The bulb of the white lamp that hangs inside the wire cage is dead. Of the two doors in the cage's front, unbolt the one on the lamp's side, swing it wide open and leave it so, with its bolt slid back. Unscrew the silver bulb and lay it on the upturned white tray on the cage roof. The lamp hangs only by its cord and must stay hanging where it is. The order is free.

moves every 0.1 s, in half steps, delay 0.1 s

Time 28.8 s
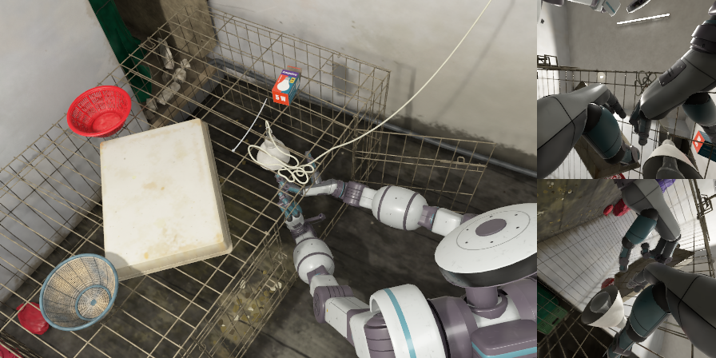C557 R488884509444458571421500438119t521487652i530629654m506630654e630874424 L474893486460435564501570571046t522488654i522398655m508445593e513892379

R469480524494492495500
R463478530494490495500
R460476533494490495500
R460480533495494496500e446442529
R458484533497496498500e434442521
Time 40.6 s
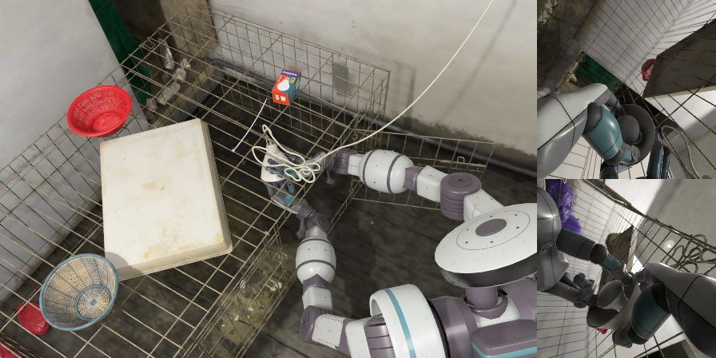C557 R473871507409496542466450420083t521508653i529616654m505606654e614844442 L472883497498407538589481458045t522486653i522397655m508445588e502896362

L496500495471418558500m500500503
L501498496471418556500t499500500m500500502
L499498494470416553500
L504498495473412550500
L505498496474410548500
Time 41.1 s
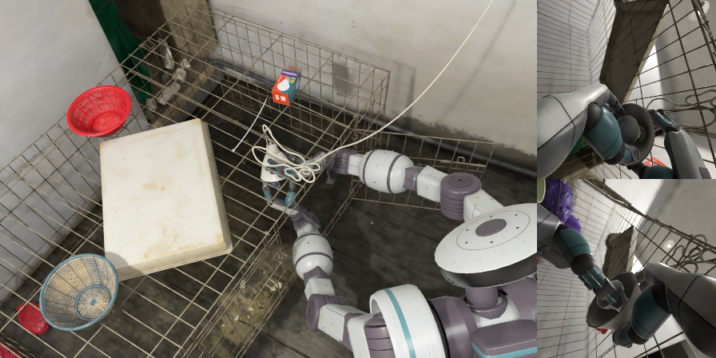C557 R473871507409496542466450420083t521508653i529616654m505606654e614844442 L472883497503424565590530531044t521486653i522398655m508446593e507894372

L506498499475410546500e508482539
L506498499479408544500
L506498502482406544500
L506500505484410541500
L504500505492428531500
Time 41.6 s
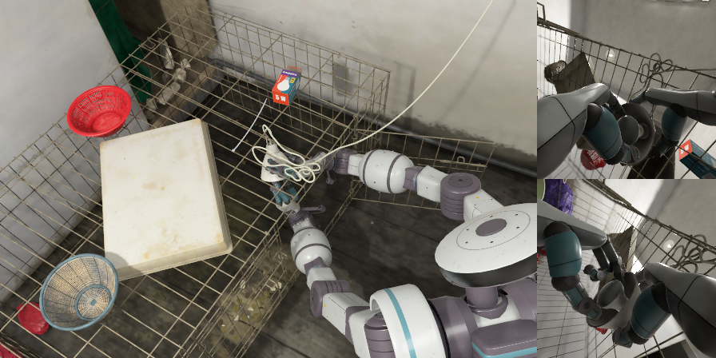C557 R473870506409496541466450420083t521508653i529616654m505606654e614844442 L472883497471435570521567571044t521486653i522398654m508446593e511889382

L503500502496452522500
Rt500513500 L502500501498476513500
L499500502499492504500
hold
hold
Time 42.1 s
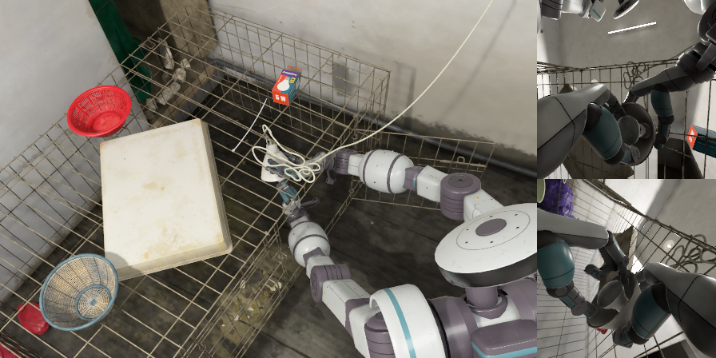C557 R473871507409496541466450420083t521508653i529616654m505606654e614844442 L472883498459432561489570570044t521486653i521399654m508446593e512882392

L500500500t500498500i500502500
Lt500495500i500505500
Lt500491500i500508500
Lt500489500i500510500
Lt500494500i501511500
Lt500499500i500503500
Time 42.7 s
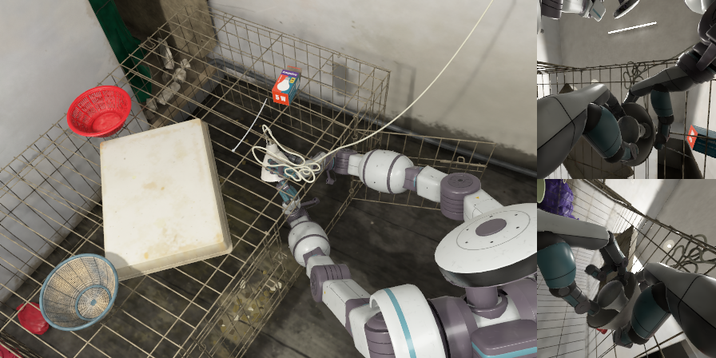C557 R473871506409496542466450420083t520508653i529616654m505606654e614844442 L472883498460432561489570570035t521480653i521405655m508446593e512882392

Lt501495499i501506499m500500497
Lt501490498i501509498m500501496
L500500500498504499500
Rt502513500m501498501 L500498497500516493500t500488499i501511499m500500496
L498498493504534485500m500500496
L495498494509562474500t501489499m500500496
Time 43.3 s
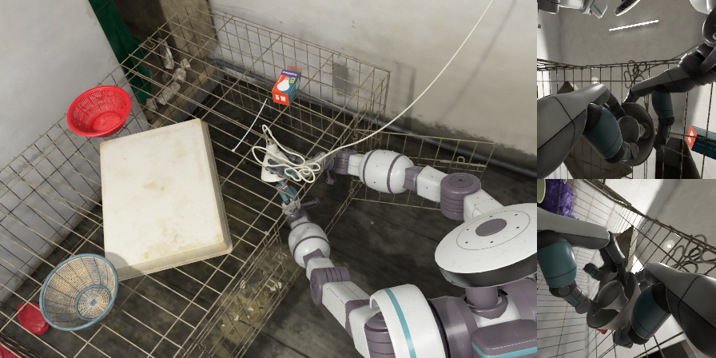C557 R473871506409496541466450420083t520508653i529616654m505606654e614844442 L472883498461433563494570571034t521480653i521406654m508446588e512884390

L492498494515584464500t501488499m500500496
L491500496518594459500e484528445
L491502498521594456500m500500496e479520454
L492504501524592455500
L495504504526590452500m500499497
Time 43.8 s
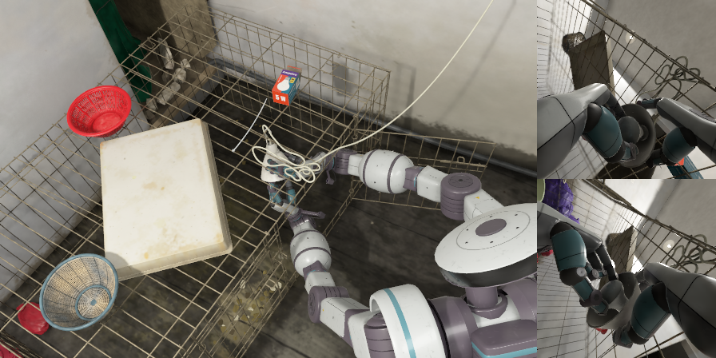C557 R473871506409496542466450420083t521508653i529616654m506606655e614844442 L472883497492431572564551557034t520481653i521407655m508446582e509891377

L496504505527588450500
L496504505530586447500
L499504504529584444500
L502504507529582442500
Rt503513500m500497499 L504504505530578437500
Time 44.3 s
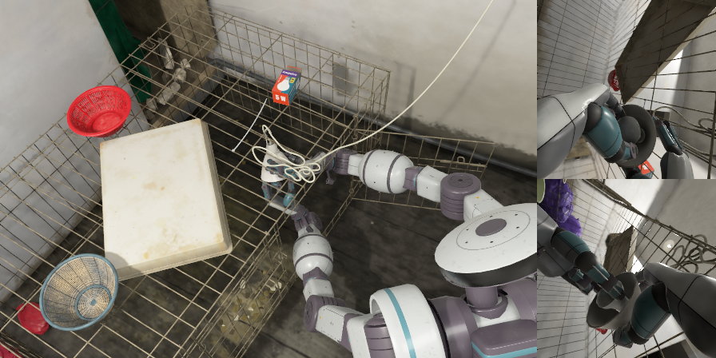C557 R473871506409496541466450420083t521508653i530616654m506606655e614844442 L471883497507413549600503492034t520480653i521406655m508445579e505894370

L506502505528578433500e470510450
L508500503526576432500
L509500502522574431500
L510498500518574429500t503489499m500499499
L507498498516572429500
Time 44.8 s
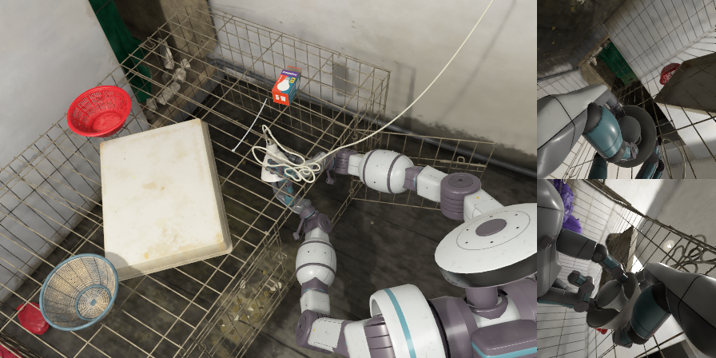C557 R474870506409496541466450420083t521508653i530616654m506606655e614844442 L472883498478407528557464426034t521480653i521406655m508445579e498896357

L505498496510558443500
L505498496504538461500e452486461
L502502497502520481500
hold
L498506499t499489498
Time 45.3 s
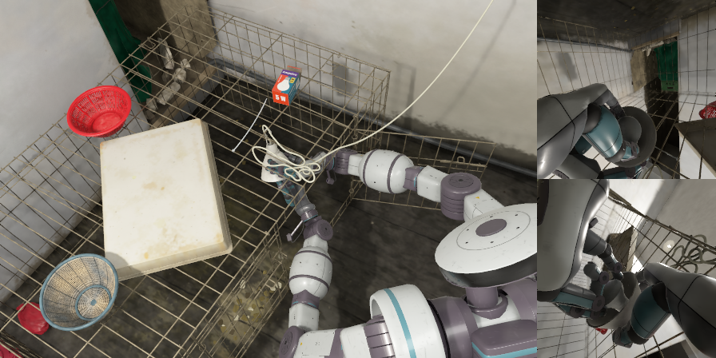C557 R473870506409496541466450420083t522508653i530616654m506606655e614844442 L473883497452419535501460408035t523480653i521405655m508444579e486894345

hold
L500504497497500500500
hold
hold
Lt500492500i501509499
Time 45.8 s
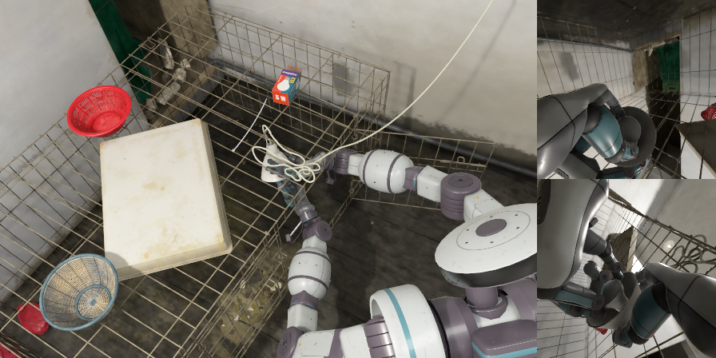C557 R473870506409496541466450420083t522508653i530616654m506606655e614844442 L473883497453419536500459409035t522480653i521405655m508444579e486894345

L498504499t500497500i500503500
L498502499t500501500i500499500
L500500497499498502500
L498500499498486513500t500501500
L497502500494472528500t500501500i500500499
L495504504490452547500t500503500i500498500
L493504502485436564500t500506500i500494500m500501504
L493504502480428570500t500505500i501495500m500502508
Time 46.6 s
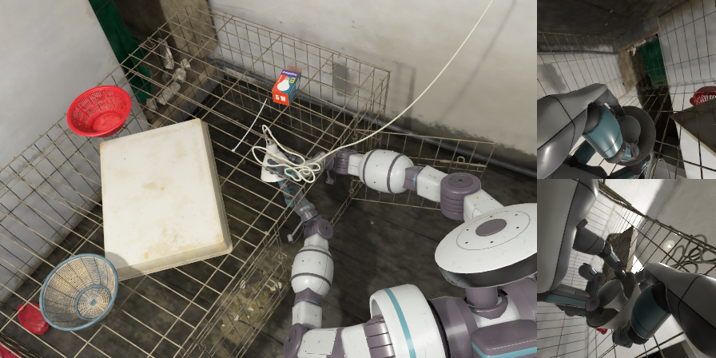C557 R473870506409496541466450420083t522508653i530616654m506606655e614844442 L472883497464412531527458413039t522481653i521401655m508444579e492896349

L493504500477426570500t500503500i501498500m500502509
L494500498477424568500i500501500m500500509
L495498496474422565500
L495498496472420561500m500499504e524488551
L496498495471418558500m500500502
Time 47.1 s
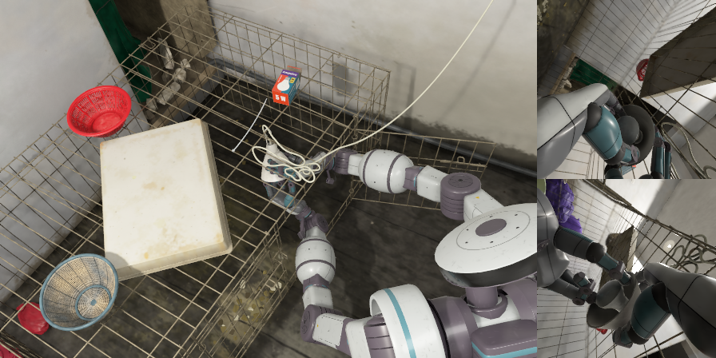C557 R473871507409496541466450420083t521508653i530616654m506606655e614844442 L472883497501408540592485465044t522486653i521398655m508446591e504896364

L498496496472416557500
L501496496472414554500
L504496498473412550500
L504496498474412548500
L506496499478410546500
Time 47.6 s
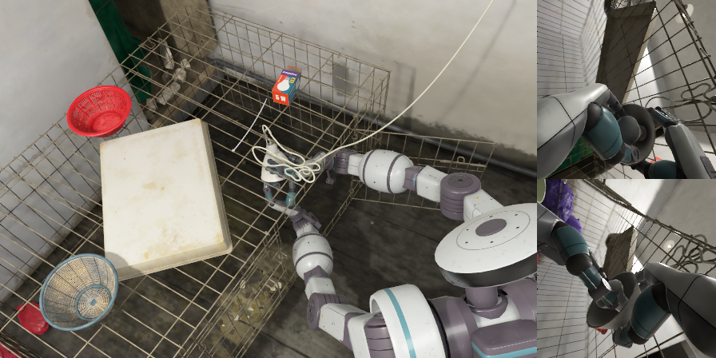C557 R473871506409496541466450420083t521508653i530616654m506606655e614844442 L472884497501426568586535537044t522486653i521398655m508446592e509893374

L506496499479408544500
L508496503482406544500
L505498504486410539500
L504500505492428531500
L502500504496452522500
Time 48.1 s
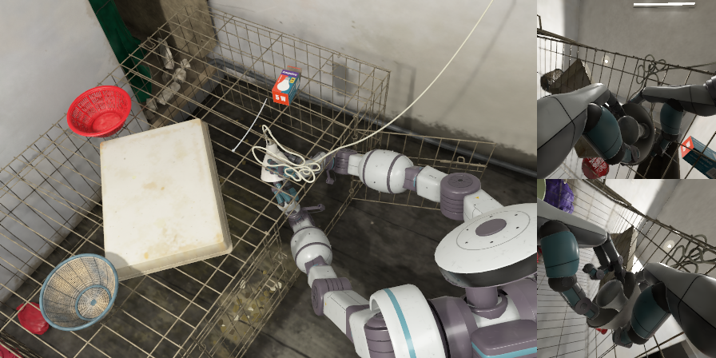C557 R473871506409496541466450420083t521508653i530616654m506606655e614844442 L472884497468435568513569572044t522486653i521398655m508446593e512887385

L500498503498476513500
L499498502499492504500
hold
hold
L500500500t500498500i501501500
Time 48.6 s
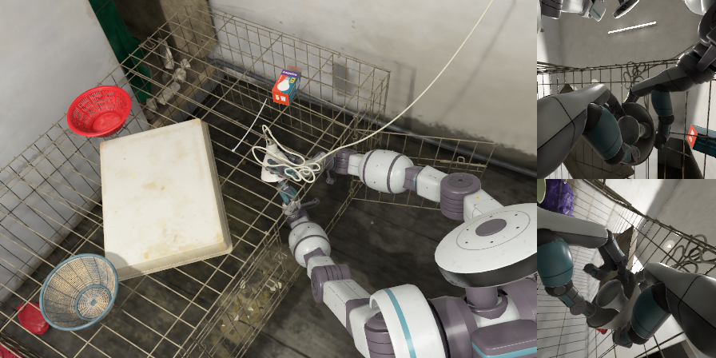C557 R473871507409496541466450420083t521508653i530616654m506606655e614844442 L472884497459432561489570570044t522486653i521398655m508446593e512882392

Lt500494500i501504500
Lt500491500i500508500
Lt500489500i500510500
Lt500489500i501511500
Lt500500499i500503500
Lt501496499i501506499m500500498
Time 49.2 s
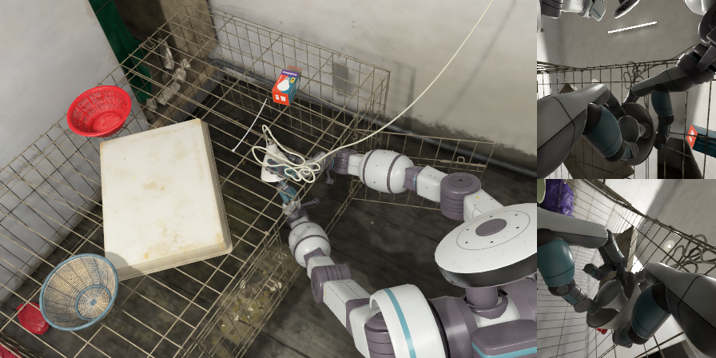C557 R473871506409496541466450420083t521508653i530616654m506606655e614844442 L472884497459432562489570570035t522480653i522405655m508446592e512882392

Lt501492499i501510498m500501496
L500500500500502500500t500490499i501510498
L500498497500516493500t500488499i501511499m500500496
L498498493504536485500i501511499m500500496e491530456
L495498494509562474500t501488499m500500496
L494500495515584464500m500500496
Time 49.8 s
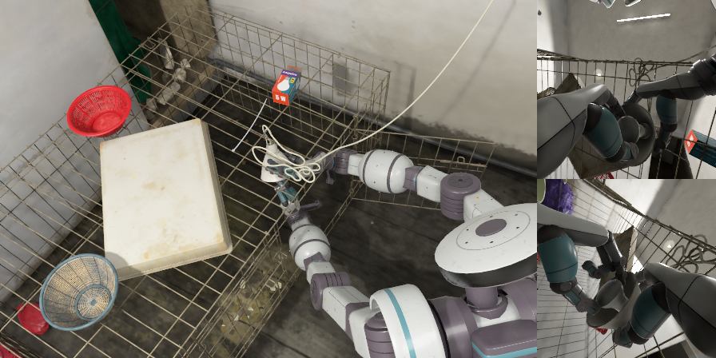C557 R473870506409496541466450420083t521508653i529616654m506606655e614844442 L472883497467434567508569572034t521480653i522406655m508446586e512886387

L492500497517592458500
L491502498520594457500m500500496
L493504500524592455500
L493504502528590453500m500499497e482508471
L496504505528588449500
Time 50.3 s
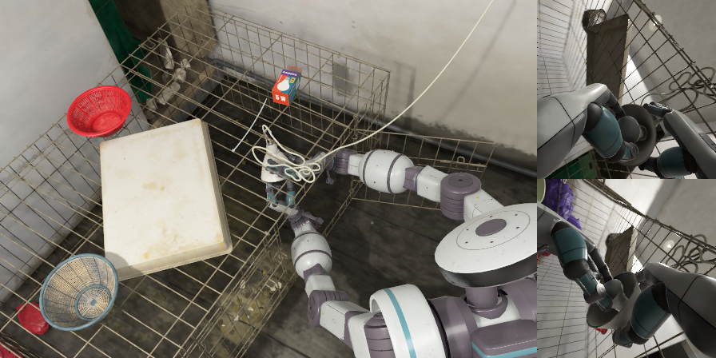C557 R473870506409496541466450420083t521508653i529616654m506606655e614844442 L472883497500427568583539541034t521480653i521406655m509446581e509892375

L498506506530586447500
L501506506529584444500t502488498m500499499
L501506506530582440500
L504504505530580437500
L506504505526578435500e471510448
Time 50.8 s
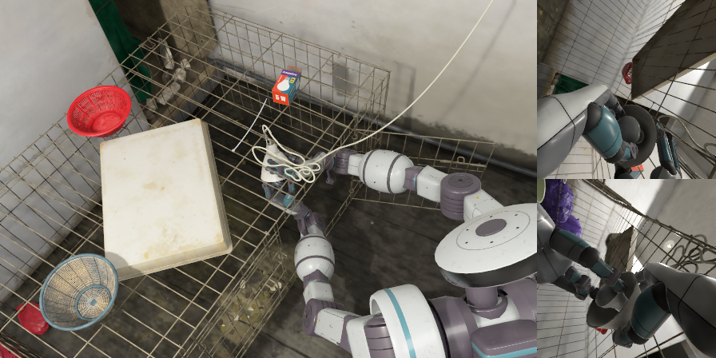C557 R473870506409496541466450420083t521508653i529616654m506606655e614844442 L472884497502408540594488469034t521480653i521406655m508444579e505895368

L508502503523576432500e463508440
Rt503513500i500489501m499498500 L507500500522574431500e456506435
L508500499520574427500
L508498499516572429500
L508498496509556444500
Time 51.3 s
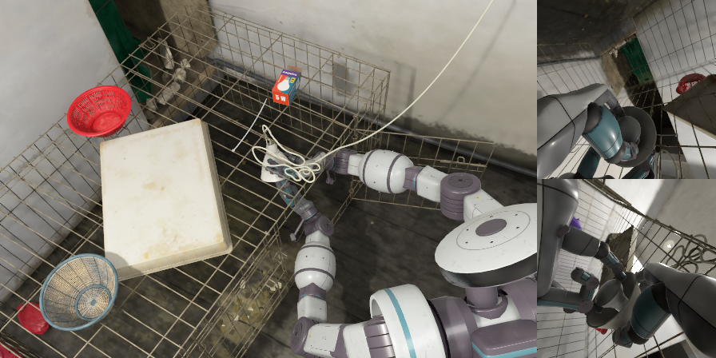C557 R473870506409496541466450420082t521508653i530616654m505606655e614844442 L472884497465411529532459414034t521479653i521405655m508444579e495896353

L505500496505538464500
L501502498502520481500
L500506497
hold
hold
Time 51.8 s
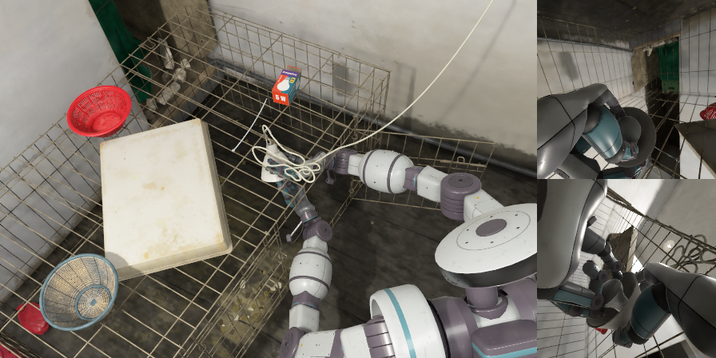C557 R473870506409496541466450420082t522508653i530616654m505606655e614844442 L473883497453419535501460408034t522479653i521405655m508444579e487894344

L500504500t501492500i501509499
Lt500497500i500503500
L500502497t500501500i500499500
L500500497499498502500
L498500499496488512500t500501500
L497502500494474528500t500501500i500500499e523506522
L493504502490452547500t500503500i500498500
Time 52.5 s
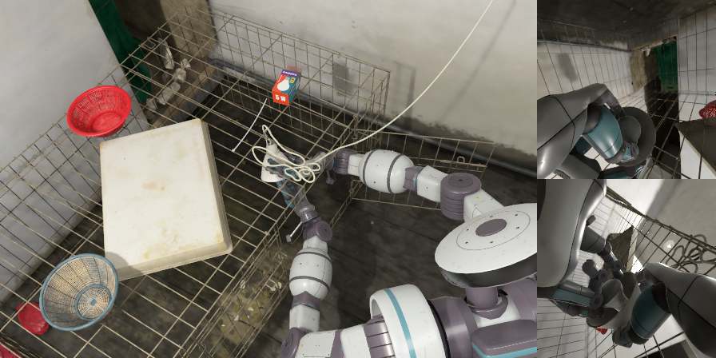C557 R473870506409496541466450420082t522508653i530616654m505606655e614844442 L473883497455418535506459409037t522481653i521402655m508444579e488895345

L492504501485436564500t500506500i500494500m500501504
L494504501480428570500t500504500i501495500m500500507
L493502500477424570500m500500507e545498566
L494500501477422568500i500501499m500500508
L494500498474422565500m500500506
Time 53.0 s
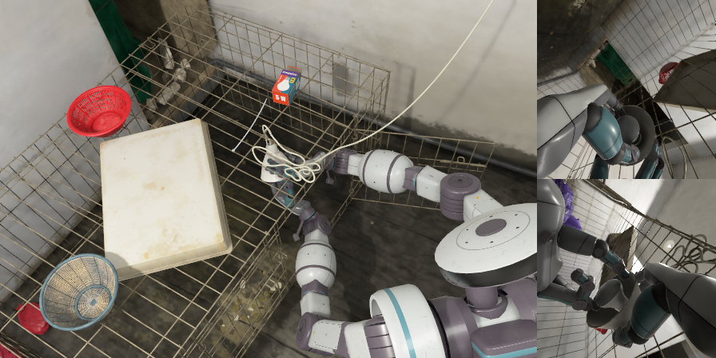C557 R473870506409496541466450420082t521508653i530616654m505606655e614844442 L472884497488406532573469439044t522485653i522397655m508445585e500896359

L496500495472420561500i500501500m500501505
L498498493471420558500m500501503
L501496496471418556500
Rt502513500m501498500 L501496496472414554500m500500501
L502498497473412550500e512486537
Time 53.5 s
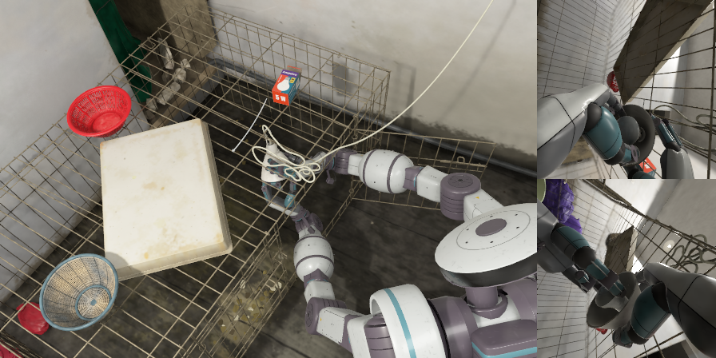C557 R473870507409496541466450420082t521508653i530616654m505606655e614844442 L472884497507419558598515510043t522486653i522398655m508446592e507894370

L504496498474412548500
L506496499478410546500
L507496500479408544500
L508498503483406542500
L505500504487410540500
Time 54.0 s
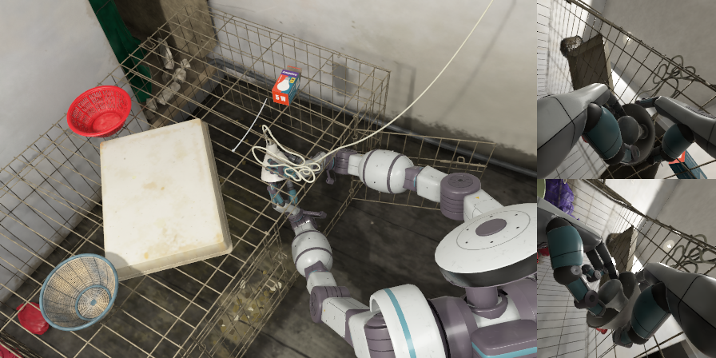C557 R473871507409496541466450420082t521508653i530616654m505606655e614844442 L472884497482434573546560565043t522486653i522398655m508446593e511891379

L505498506490428533500
L500498503494452521500
L500498503499476512500
L499500502499492504500
hold
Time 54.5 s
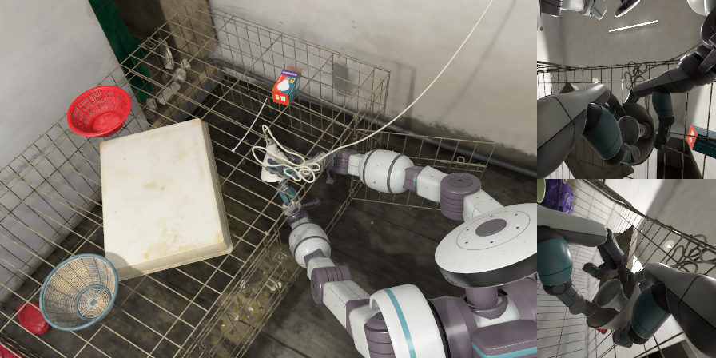C557 R473870507409496541466450420082t521508653i530616655m505606655e614844442 L472884497459432562490570570043t522486653i522398655m508446593e512883392

hold
Lt500498500i500502500
Lt500494500i500505500
Lt500491500i500508500
Lt499489500i500510500
Lt500501500i501511500
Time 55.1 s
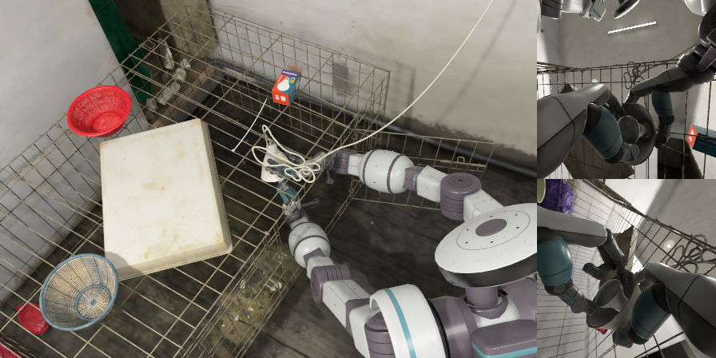C557 R473870507409496541466450420082t521508653i530616654m505606655e614844442 L472884497459432562489570570036t522481653i522403655m508446593e512882392

Lt500499500i500502500
Lt501494499i501505499m500500497
L500500500t500488499i501507499m500501496
Li501509499
Lt500488499i501511499m500500496
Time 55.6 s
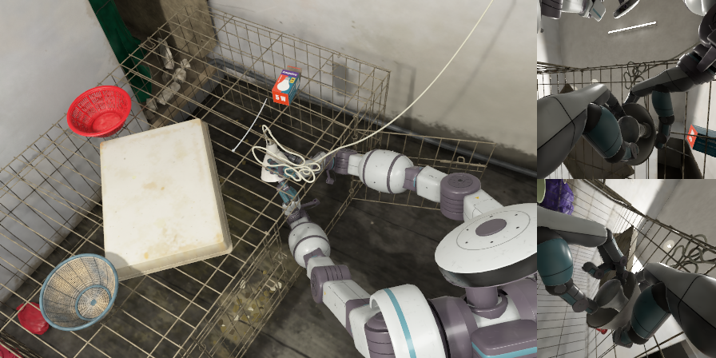C557 R473870507409496541466450420082t521508653i530616655m505606655e614844442 L472884497459432562489570570034t522480653i522405655m509446590e512883392

Lm500500496
Lm500500496
Lm500500496
L500500500501504498500
L500498497502516494500m500500496
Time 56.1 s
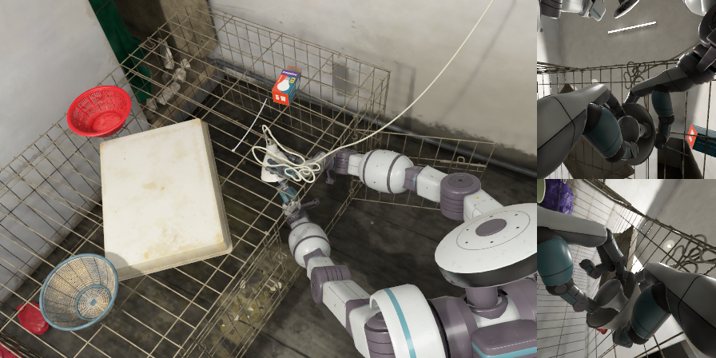C557 R473870507409496541466450420082t521508653i530616655m505606655e614844442 L472884497459433562489571570033t522479653i522405655m509446584e512883392

L499496494504534485500
L495496494508562473500m500499497
L492498494515584464500e486532442
L491500496518592459500
L491502498521594456500t502488499m500499499
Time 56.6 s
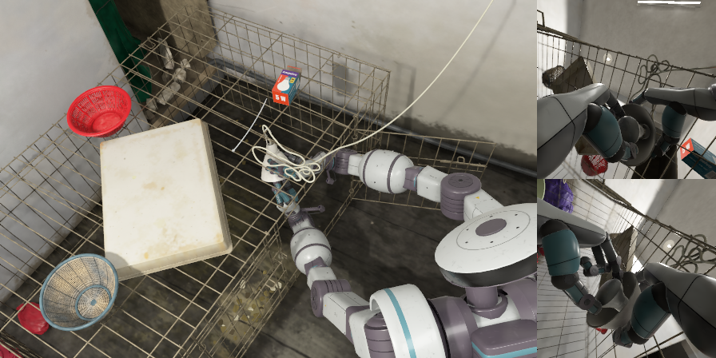C557 R473870506409496541466450420082t521508653i530616654m505606655e614844442 L472884496477434572533564569034t521480653i521406655m509445580e511889381

L493502502524592455500
L493504502528590453500
L496504505528588449500
L498504506530586447500
L498506506529584444500
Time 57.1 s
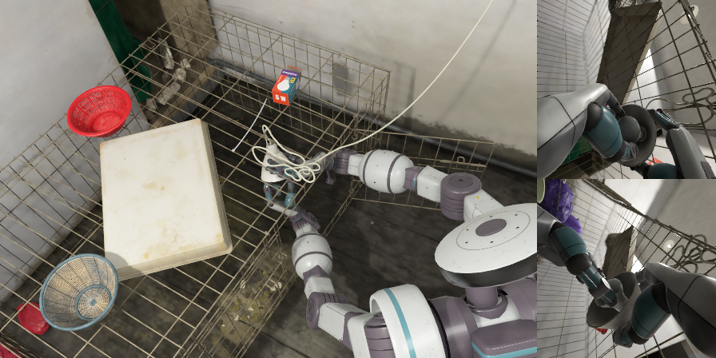C557 R473870506409496541466450420082t521508653i530616654m505606655e614844442 L472884497506421561595524522034t520480653i521406655m509444579e507893372

Rt503513500i499488501 L500504507530582440500
L504504505530580437500e476510455
L506502505526578435500
L508502503523576432500
L509500502523574430500
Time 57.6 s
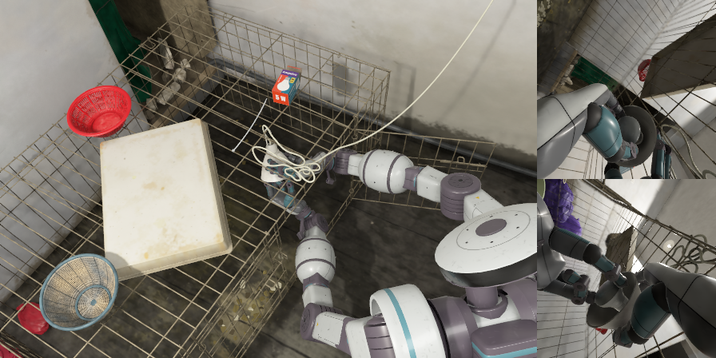C557 R473870506409496541466450420082t521508653i529616654m505606655e614844442 L472884497494406533582476448034t521480653i521406655m509444579e502896363

L510500500520574427500e446500432
L507498498516572429500
L505498496509558444500
L504500498503538462500
L502504497500520480500
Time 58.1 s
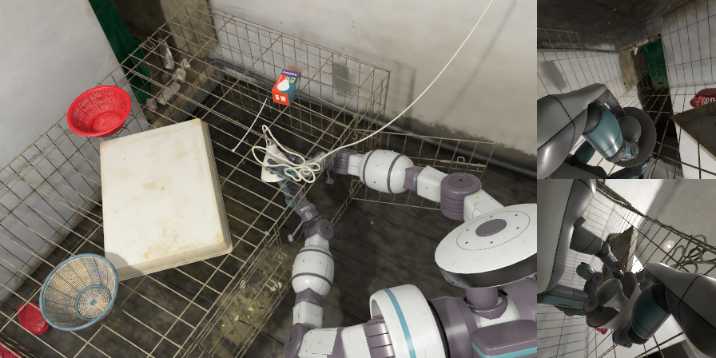C557 R473870506409496541466450420082t521508653i529616654m505606655e614844442 L473884497457416532512459410034t522479653i521405655m509444579e490895347

L501508496
L500506497
hold
hold
hold
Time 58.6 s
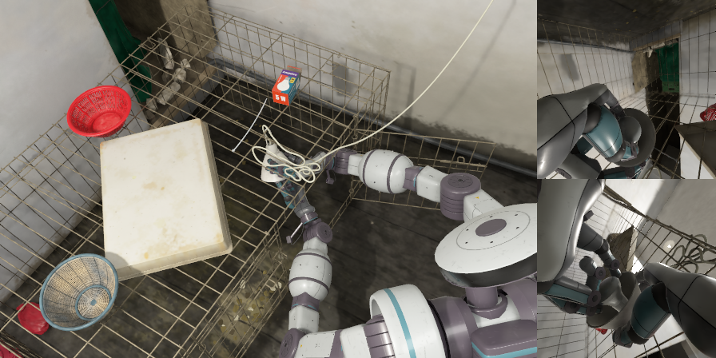C557 R473870507409496541466450420082t521508653i529616655m505606655e614844442 L473885496453420536501459409034t522480654i521405655m509444579e487894344

L501508496
L501518488
L504532481
L509542474
L516554469
L520560470
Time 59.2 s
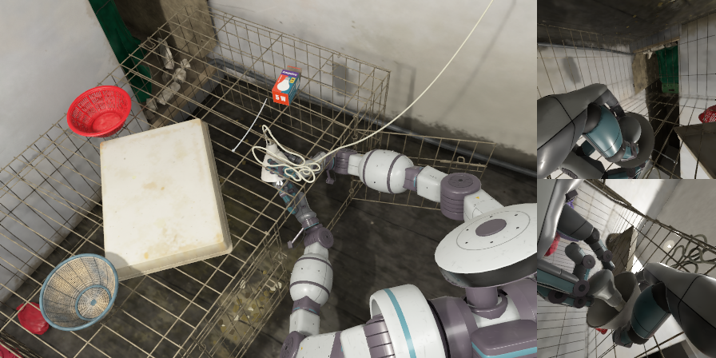C557 R473870507409496541466450420082t521508653i529616655m505606655e614844442 L474891493453420536501459409034t522480654i521405655m509444579e487895341

L526564472e513508492
L534560471500500503500
L550532463499496514500
L573502452497490530500
L598474436495484546500
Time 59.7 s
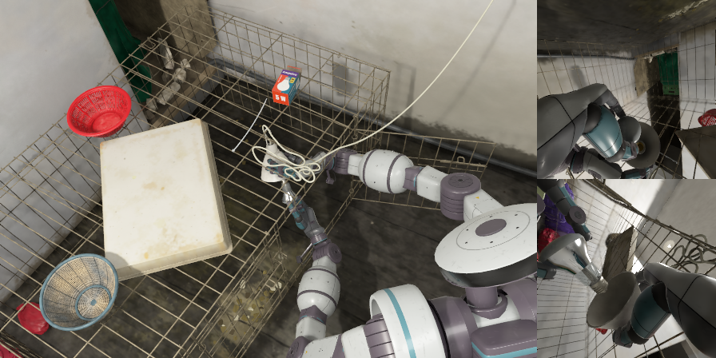C557 R473871507409496541466450420082t521508653i529616655m505606655e614844442 L483905484456418536503458409034t522479654i521405655m509444579e491898337

L616458422495482556500
L615438421499480562500
L601422429502480561500e500500450
R500502500500502500500 L586410439504482561500e486494459
R499502502503502500500 L572400447508484563500
